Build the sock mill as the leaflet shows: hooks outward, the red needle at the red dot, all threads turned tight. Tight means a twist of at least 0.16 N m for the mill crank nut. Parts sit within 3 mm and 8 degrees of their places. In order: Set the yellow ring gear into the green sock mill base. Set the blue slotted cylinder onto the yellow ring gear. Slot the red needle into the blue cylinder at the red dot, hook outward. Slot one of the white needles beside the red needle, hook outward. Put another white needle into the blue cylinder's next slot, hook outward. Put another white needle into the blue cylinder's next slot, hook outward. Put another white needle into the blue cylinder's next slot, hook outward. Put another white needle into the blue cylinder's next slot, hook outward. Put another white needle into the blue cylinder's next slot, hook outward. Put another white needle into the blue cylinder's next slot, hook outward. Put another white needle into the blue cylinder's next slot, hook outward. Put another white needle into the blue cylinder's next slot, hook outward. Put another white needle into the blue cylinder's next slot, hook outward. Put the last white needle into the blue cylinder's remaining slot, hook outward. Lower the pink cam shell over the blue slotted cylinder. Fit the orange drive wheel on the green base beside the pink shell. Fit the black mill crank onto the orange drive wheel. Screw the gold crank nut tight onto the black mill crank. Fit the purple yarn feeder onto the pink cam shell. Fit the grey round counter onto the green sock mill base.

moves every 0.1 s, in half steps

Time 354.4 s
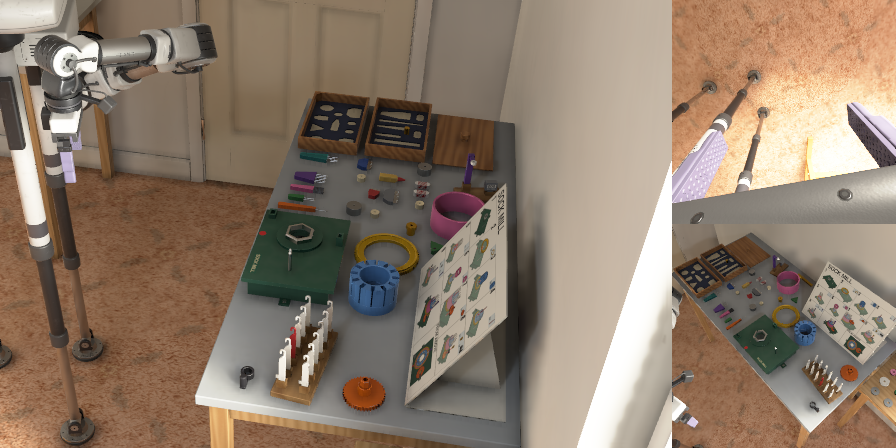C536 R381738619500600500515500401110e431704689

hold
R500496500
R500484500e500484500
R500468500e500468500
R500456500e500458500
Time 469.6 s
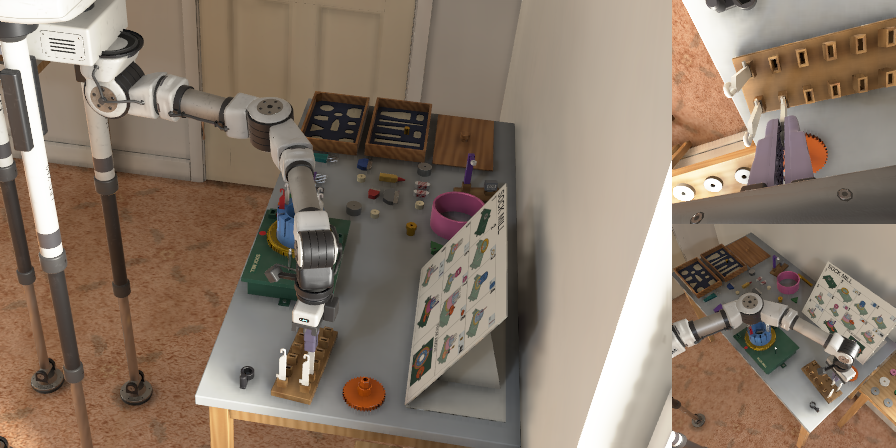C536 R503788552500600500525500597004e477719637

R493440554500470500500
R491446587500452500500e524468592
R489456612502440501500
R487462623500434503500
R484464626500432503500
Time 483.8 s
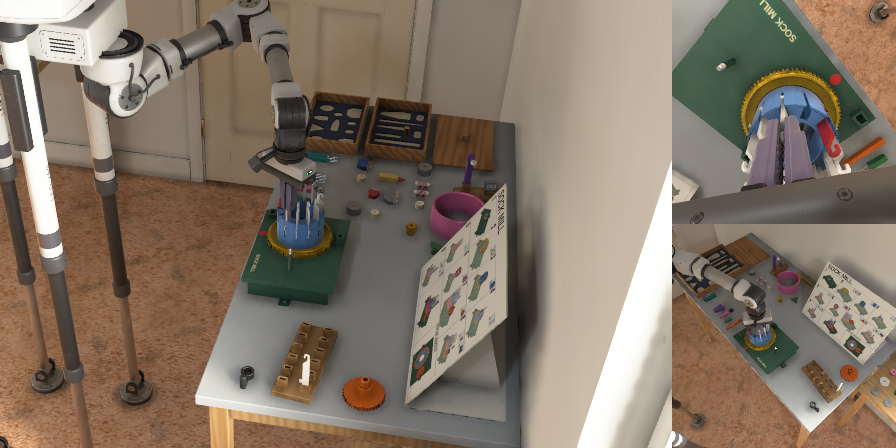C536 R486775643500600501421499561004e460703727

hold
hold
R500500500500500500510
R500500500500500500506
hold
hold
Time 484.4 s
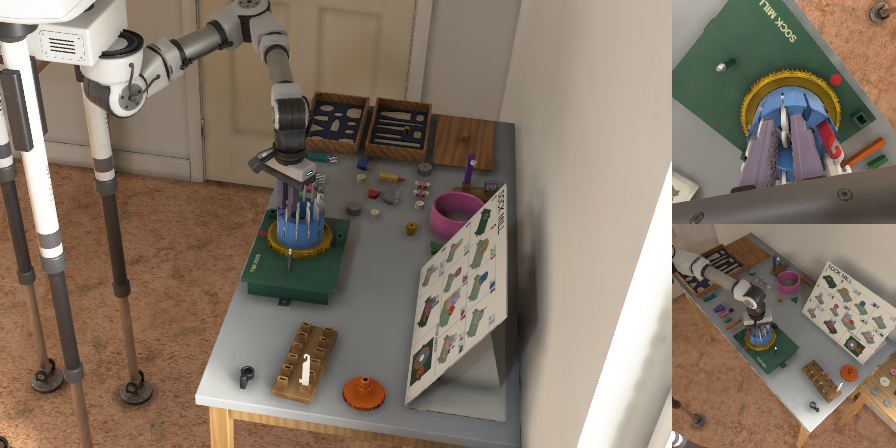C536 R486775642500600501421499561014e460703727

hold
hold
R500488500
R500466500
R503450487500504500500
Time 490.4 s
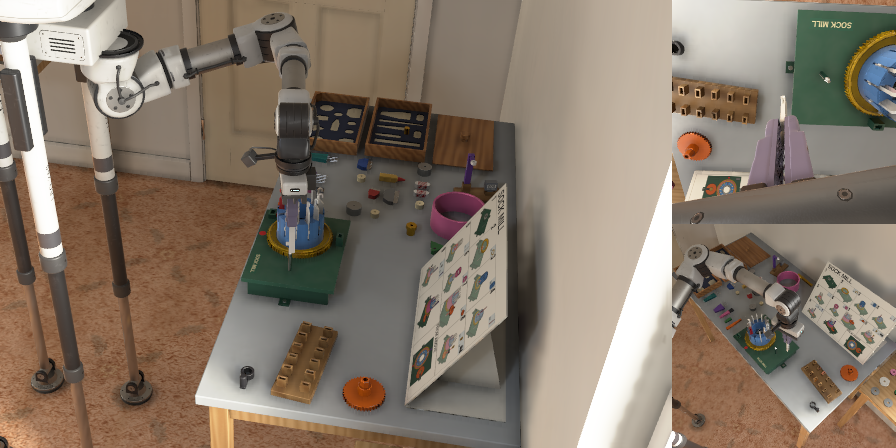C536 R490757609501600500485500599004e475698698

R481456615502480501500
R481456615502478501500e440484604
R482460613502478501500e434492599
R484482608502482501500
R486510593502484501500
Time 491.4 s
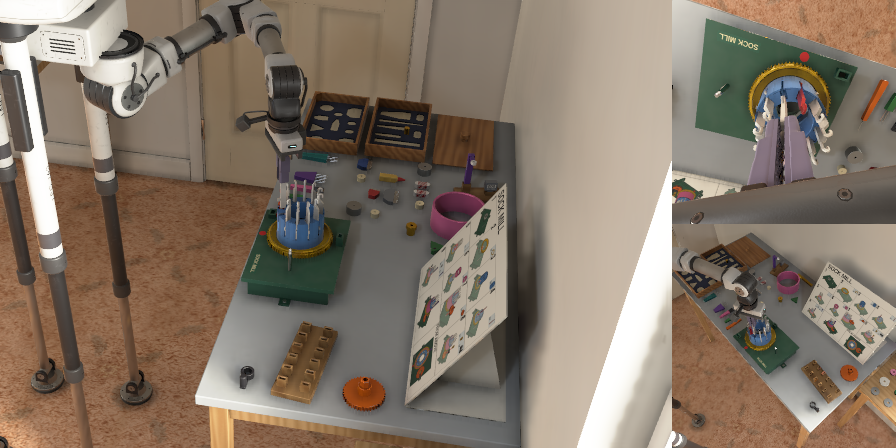C536 R483760647500600501463499593004e454701732

R500506500
hold
hold
R500502500
R500506500
R500510500
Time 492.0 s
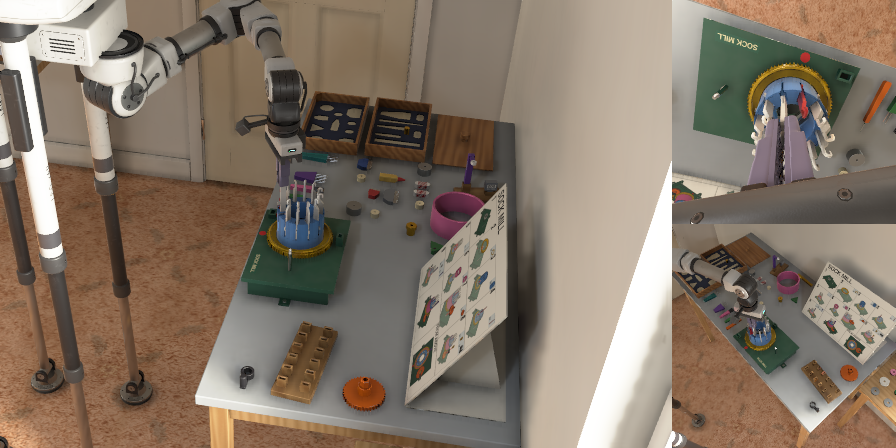C536 R483762647500600501463499593004e454702732

R500512500
R500512500
R500510500
R500510500
R500512500
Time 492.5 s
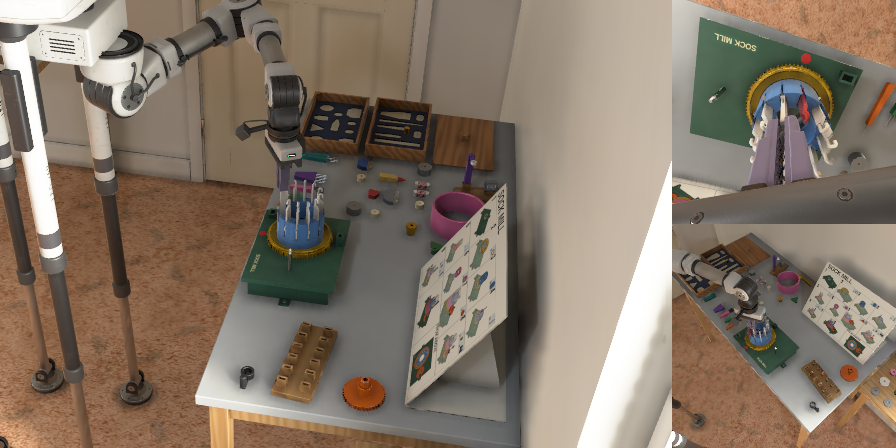C536 R483765647500600501463499593004e455703732

R500512500
R500512500
R500512500
R500512500
R500510500
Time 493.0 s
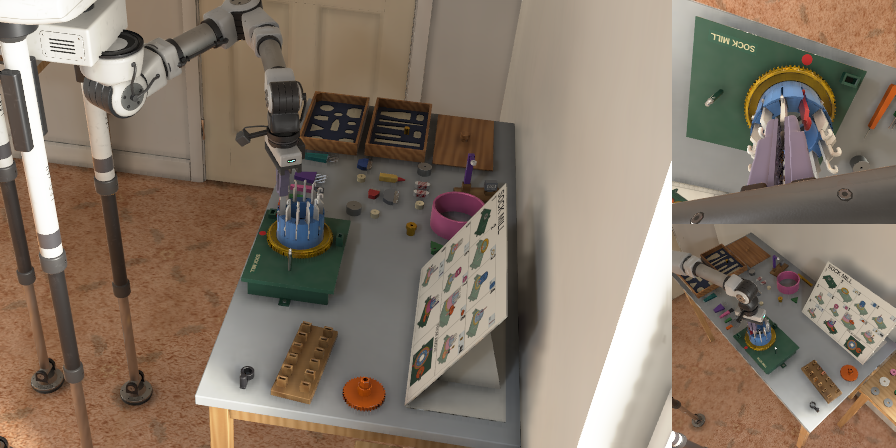C536 R483769647500600501463499593004e455704732

R500510500
R500512500
R500512500
R500512500
R500510500
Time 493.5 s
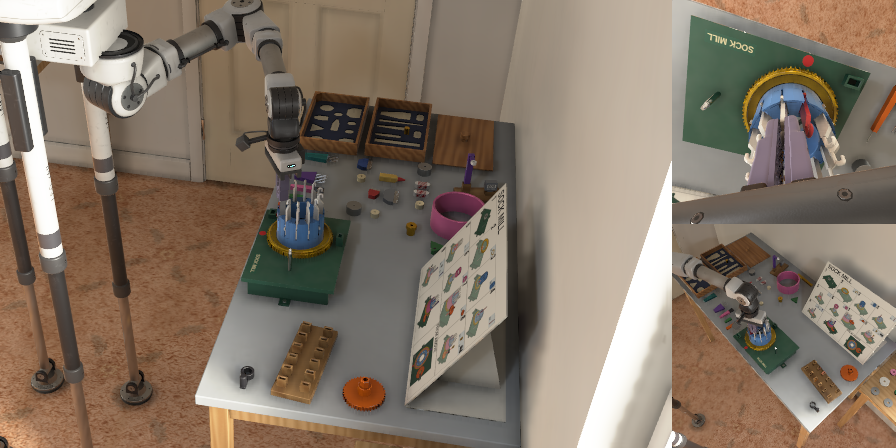C536 R483772647500600501463499593004e455706732

R500510500
R500512500
R500512500
R500512500
R500508500
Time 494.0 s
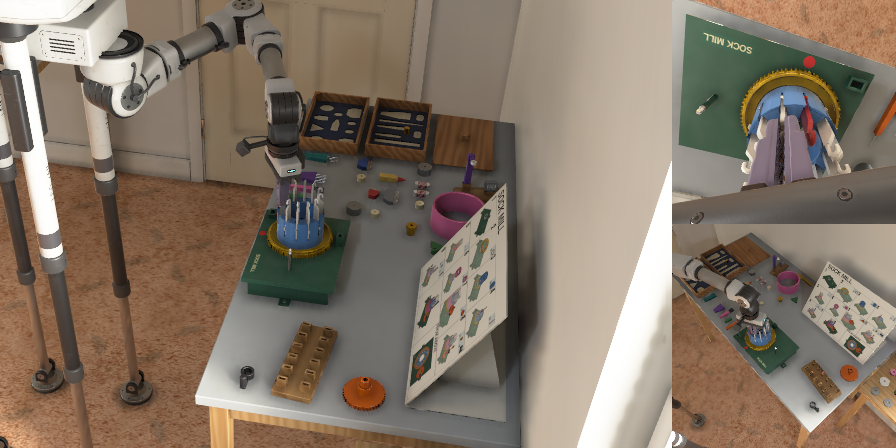C536 R483775647500600501463499593004e456707732

R500504500
hold
hold
R500500500500500500510
R500500500500500500506
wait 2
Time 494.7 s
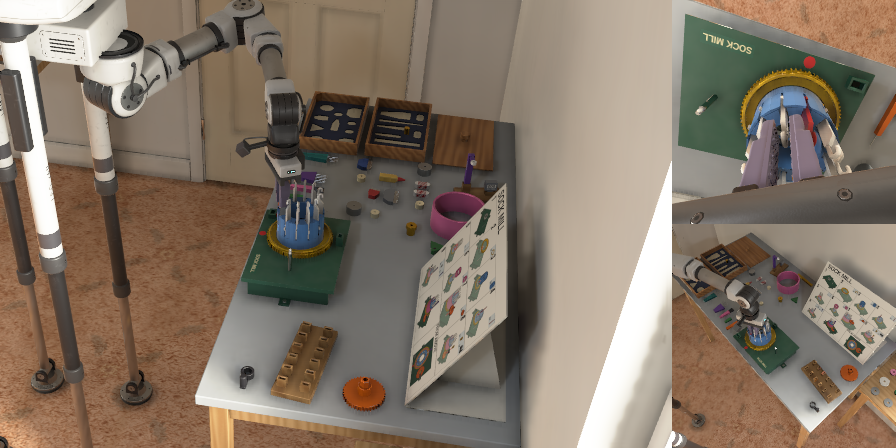C536 R483775647500600501463499593009e456707732

R500496500
R500478500
R503456503e495486503
R525450516
R552458531
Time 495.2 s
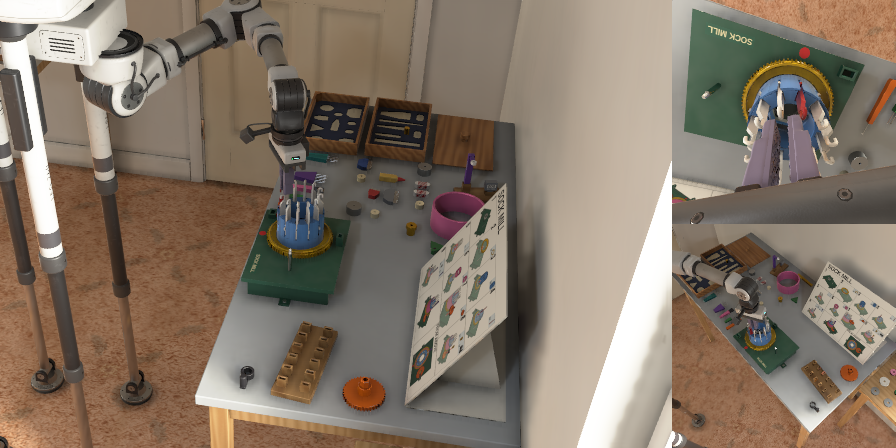C536 R487766650500600501463500593009e455705733

R581476550
R600492562
R606502567
R606506567
R603508564
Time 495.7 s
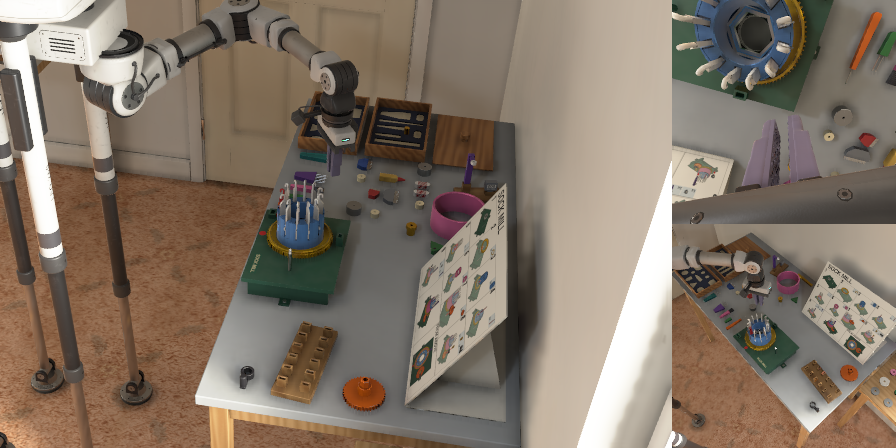C536 R513765667500600500463500593009e454706734

R594512559
R569518543
R542524525
R518516510
hold
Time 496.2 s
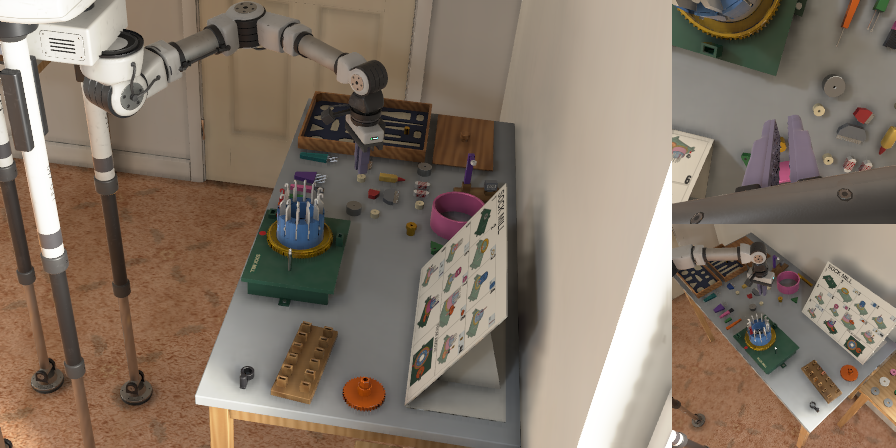C536 R526769675500600500463499593009e457709732

hold
hold
hold
B504499500
B516495501
B531491502
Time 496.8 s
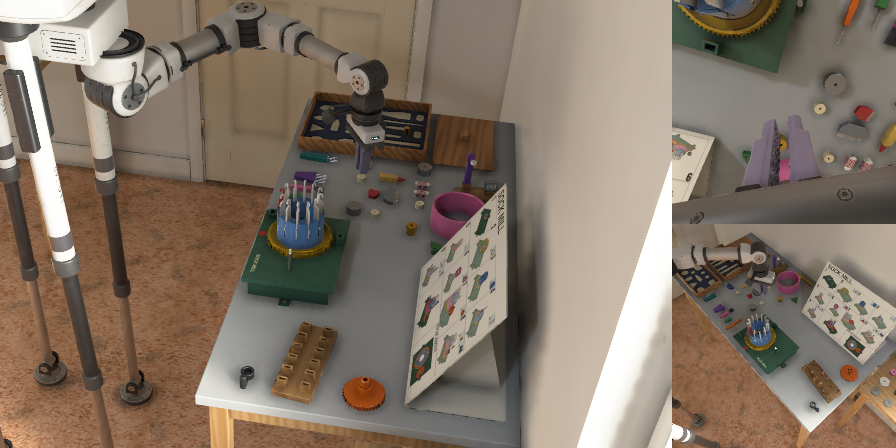C536 R528768674501600500463500593009e459709731

R505506497 B542488503
B543487503
B534490503
B517495501
hold
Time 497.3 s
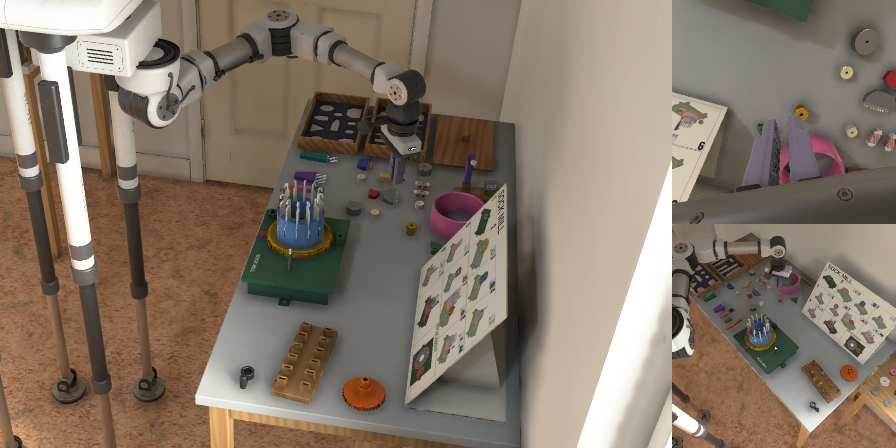C536 R546770667500600501462499592009e476709723

hold
hold
hold
hold
hold
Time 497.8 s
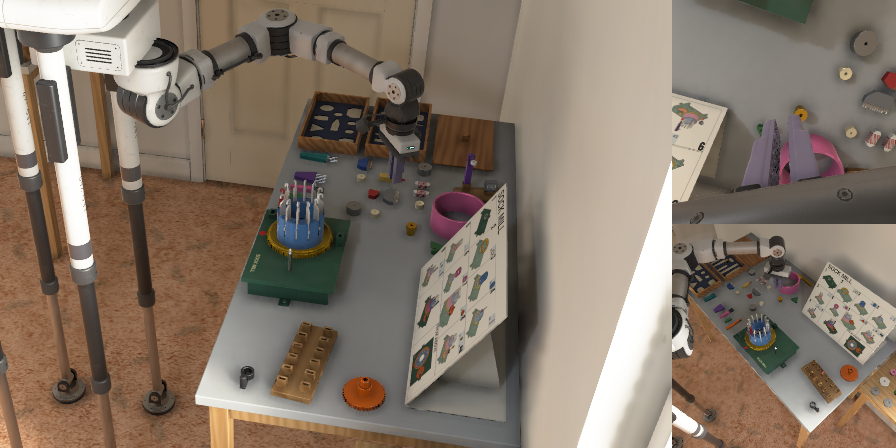C536 R545769667500600501462499592009e475709724

R509502505500516500505
R522508511500534500504
R538522520500556500500
R550534524500574500506
R557544525500586500500
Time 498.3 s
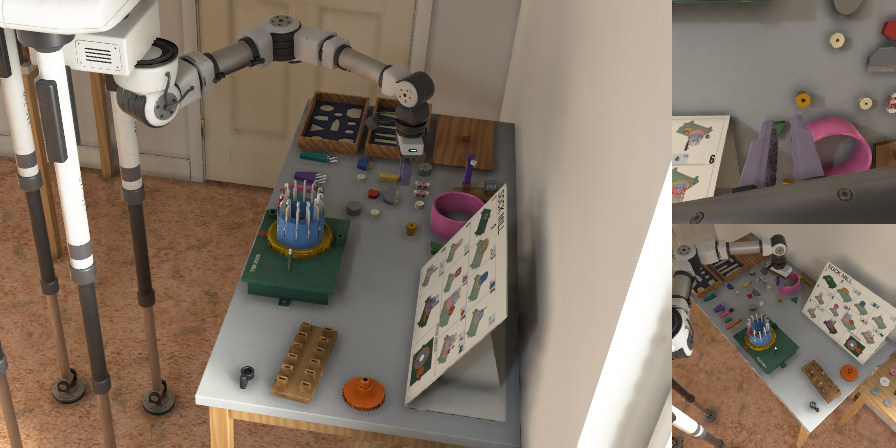C536 R552773671500600500500500600013e478713721

R560548528500592500505
R559550529500592500500
R559550529501592498508
R559552529500592497500
R556554527500586500500
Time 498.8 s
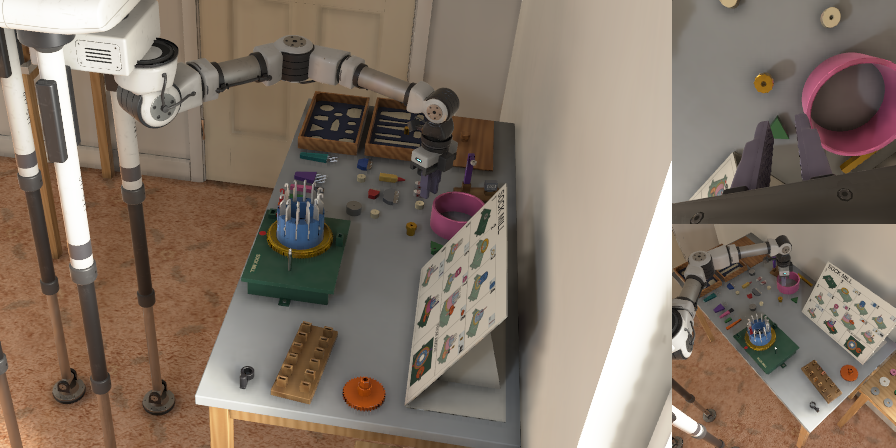C536 R567785678500600500569500572021e485721713

R543548521501564498500
R526538512500540497500
R510522506501520498500
hold
R500500500500500500500
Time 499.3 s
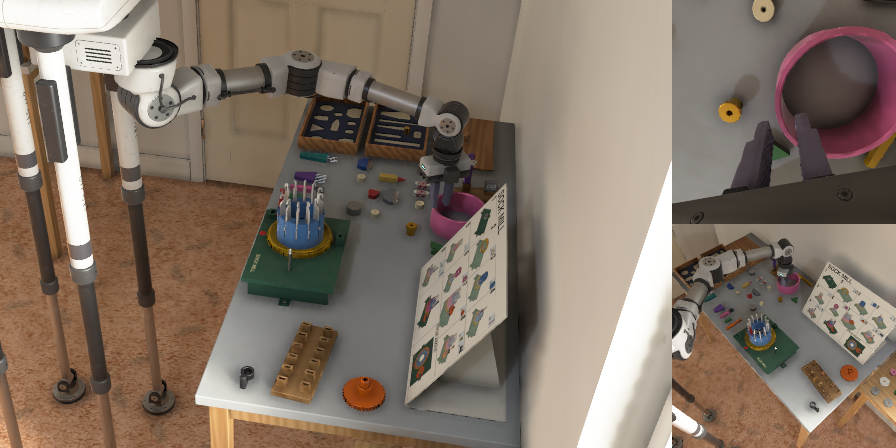C536 R575795682500600501593500536021e489726707

hold
hold
R500506500
R497516500
R494524500
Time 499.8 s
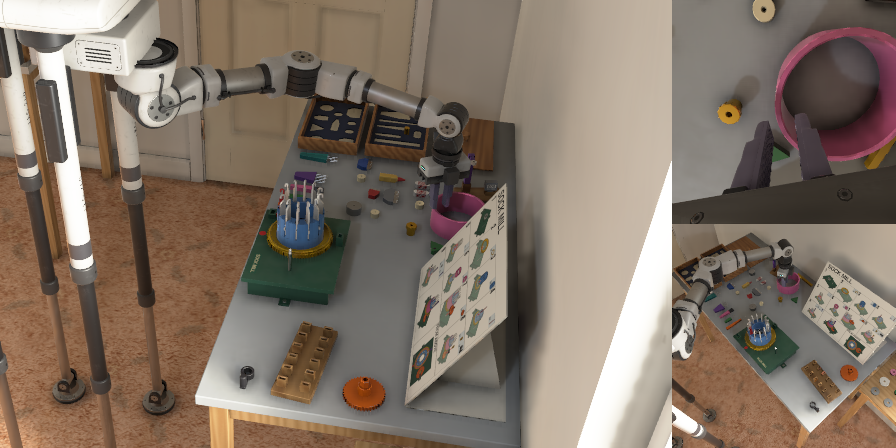C536 R574797682500600500593500537021e489727707

R496526502
R497522500
R500516500
R500508500
hold
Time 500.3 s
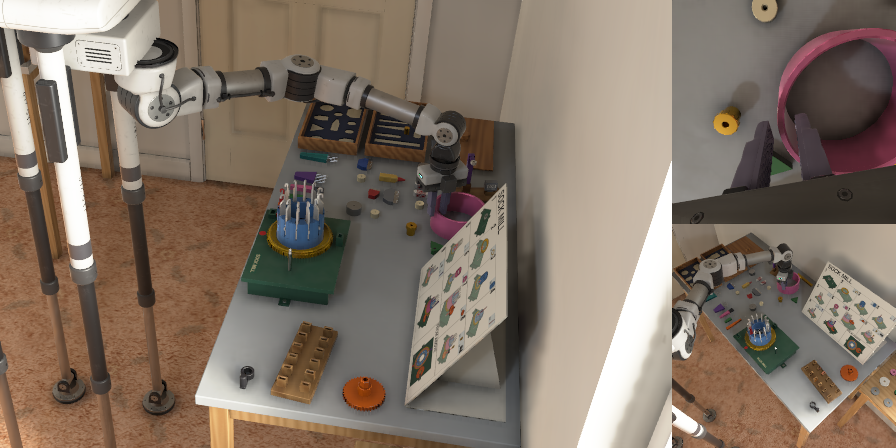C536 R574802683500600500593500537021e489729707

R500500500498500499478
hold
R500500500500500500500
hold
hold
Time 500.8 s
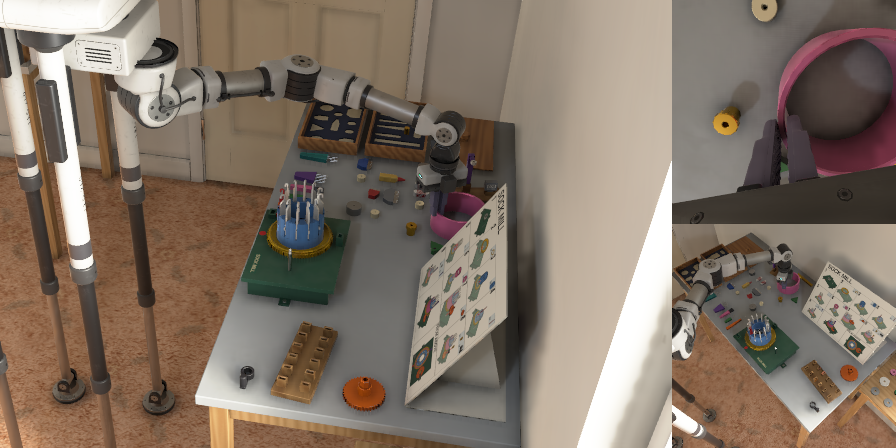C536 R574802683500600500593500537008e488729708

hold
hold
hold
R500478500
R497452500500502500500
R490418499500508500500
